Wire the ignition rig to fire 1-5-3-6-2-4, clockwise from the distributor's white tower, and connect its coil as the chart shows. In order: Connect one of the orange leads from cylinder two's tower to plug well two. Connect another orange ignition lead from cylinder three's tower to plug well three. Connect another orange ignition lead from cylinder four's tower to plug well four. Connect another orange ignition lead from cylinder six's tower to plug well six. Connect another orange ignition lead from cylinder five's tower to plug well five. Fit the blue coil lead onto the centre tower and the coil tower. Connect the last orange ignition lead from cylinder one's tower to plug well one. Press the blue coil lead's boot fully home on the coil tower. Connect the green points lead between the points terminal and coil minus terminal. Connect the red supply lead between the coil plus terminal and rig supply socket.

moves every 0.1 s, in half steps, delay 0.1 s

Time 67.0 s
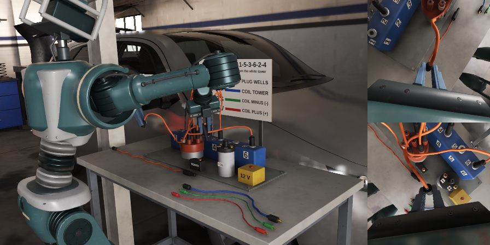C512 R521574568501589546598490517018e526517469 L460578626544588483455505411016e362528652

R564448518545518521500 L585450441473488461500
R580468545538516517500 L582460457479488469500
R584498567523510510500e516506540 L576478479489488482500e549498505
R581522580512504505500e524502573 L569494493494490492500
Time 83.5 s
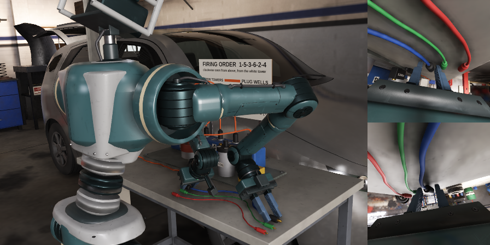C512 R563622481535569437588500548030e573533469 L501622548470569566409500459031e489540566

hold
hold
hold
hold
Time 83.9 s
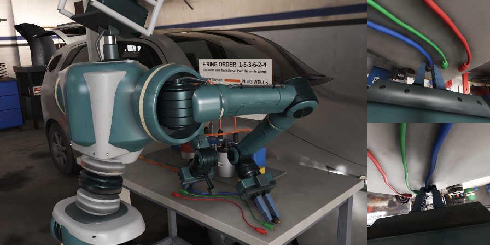C512 R562622481534569437588500548016e573533469 L501622548471570566409500459017e489540566

R500484503504500501500 L499480502498498496500
R496462510509502502500 L496458505497494492500
R484444531522506506500 L489446519490486481500
R472440553532508509500e508452470 L478446534482476469500
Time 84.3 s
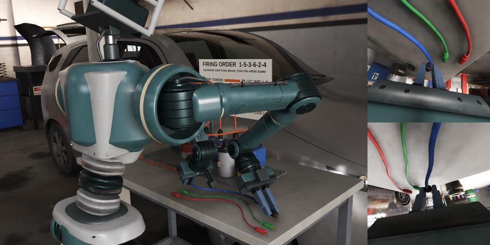C512 R561615484531576443589498546016e574528465 L500615550473574561411506454017e485534573

R466446569540510511500e504454474 L473452546479470460500
R463452576543510511500 L472458550477468456500
R461456578545510513500 L472460550477468456500
R461456578546510514500 L473458549477468456500e367462573
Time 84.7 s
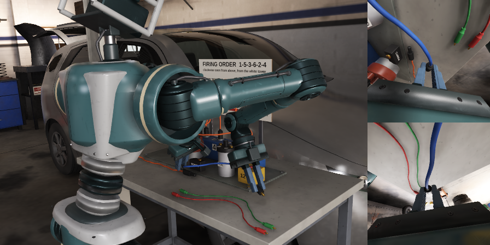C512 R553604500521592468592492538016e575520460 L494605561488590542429522433017e462523593

R461452581546512514500 L475456550479468455500
R460452579545512513500 L474458551479468455500
R461452581546510514500 L474458551477468456500
R463452579546510514500e501492487 L476456551477468456500
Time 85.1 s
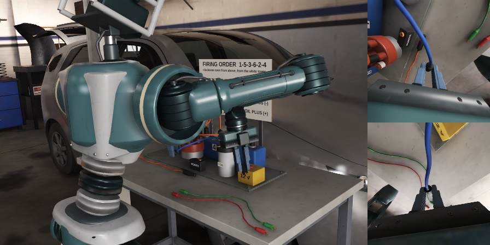C512 R544594518510600500596490527016e576518456 L489595572512596526457529414017e428520604

R463450579546510514500e498494496 L477454554477466456500
R461448581545510513500e500498500 L475454553477468456500
R461448581546510514500e500502500 L477452554479468455500
R463448579548510512500 L475452555479468455500
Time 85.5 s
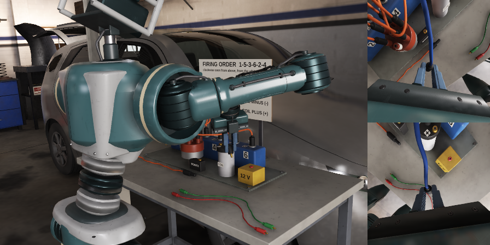C512 R536583536501594534598493516016e576517455 L483584584539591516489522403017e391525598

R464446577546510511500 L475450555477468456500
R467446580545510513500 L481452558477468456500
R482454588542510513500 L513466564480472462500
R502468592533508511500 L549484569485478468500
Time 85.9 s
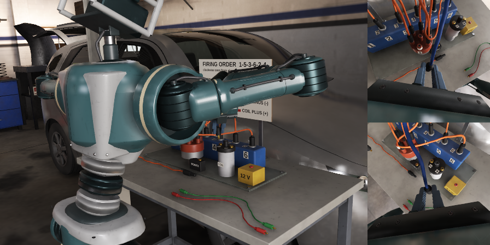C512 R529571554498578563600498506016e575520459 L481574597563576514516505401017e371531586

R525494583519504506500e494520534 L577506557492488482500
R540518572509502502500e492518533 L589522544
R538534557e492520530 L584528528
R527542545e492520527 L574526519
